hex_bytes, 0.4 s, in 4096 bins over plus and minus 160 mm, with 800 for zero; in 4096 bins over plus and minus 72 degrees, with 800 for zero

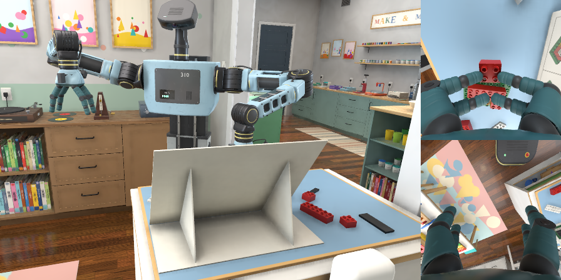R -465 187 993, 0 100 0, 98 0 -17, 112, tips 19 -66 131, 19 66 131, -19 66 131, -19 -66 131. L 118 391 914, 1 100 0, 22 -1 -98, 20, tips 19 17 109, 19 -19 110, -19 -9 105, -19 8 105. Base. Camera 460, 1 27 96, 100 -3 0

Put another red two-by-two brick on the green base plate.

7FE7F680380080080000080080080080080080080080080080080080040F67682D7FB80189AF498008008008008017EE800800800800800800800800800
